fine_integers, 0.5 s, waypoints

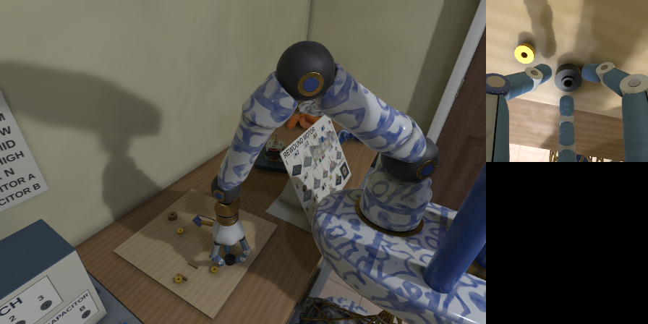R 399 238 34, 0 0 -100, -19 -98 0, 39, tips 0 -28 147, 24 13 147, -24 14 147. Base. Camera 65 635 681, 49 -69 -53, -82 -58 0
39940,23796,3370,31250,-2946,26,3888,0,-2753,14677,2360,1345,14685,-2410,1353,14685,0,0,0

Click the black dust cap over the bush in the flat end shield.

39912,23815,2511,31262,-2947,32,3937,0,-2750,14680,2394,1357,14695,-2429,1356,14693,1,-3,0
